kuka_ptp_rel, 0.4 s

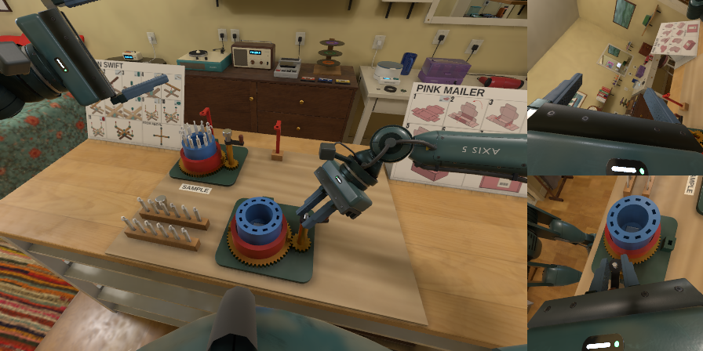R joints 94 60 -107 115 -59 51 -61, 382 -124 131, -11 64 -76, 98 18 1, 22. L joints 71 63 -58 106 -15 26 28, 518 142 432, 41 -90 18, -10 -24 -97, 110. Torso joints 397. Base. Head -6 43. Camera 112 -8 510, 73 -7 -68, -10 -100 0

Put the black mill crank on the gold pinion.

R: GRIP(0.4)
L: PTP_REL {A1 10.51, A2 -8.24, A3 -11.20, A4 -9.72, A5 -22.51, A6 23.56, A7 -0.90}
